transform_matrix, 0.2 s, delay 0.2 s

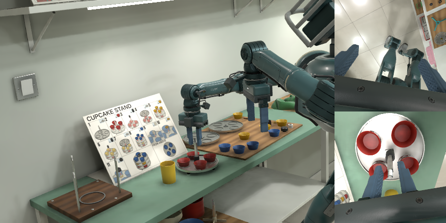R 545 -128 109, 0 0 -100, -91 42 0, 28. L 311 268 302, 0 0 -100, 26 -97 0, 110. Base. Camera 366 1520 689, 16 -95 -26, -98 -14 -10
right matrix: -0.423 -0.906 -0.002 0.545 -0.906 0.423 0.004 -0.128 -0.003 0.004 -1.000 0.109; gripper: 0.028
left matrix: 0.966 0.258 0.001 0.311 0.258 -0.966 0.001 0.268 0.002 0.000 -1.000 0.302; gripper: 0.110
base: 0.000 0.000 0.000

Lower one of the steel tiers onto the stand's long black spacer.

right matrix: -0.364 -0.931 -0.004 0.546 -0.931 0.364 -0.003 -0.204 0.005 0.003 -1.000 0.150; gripper: 0.036
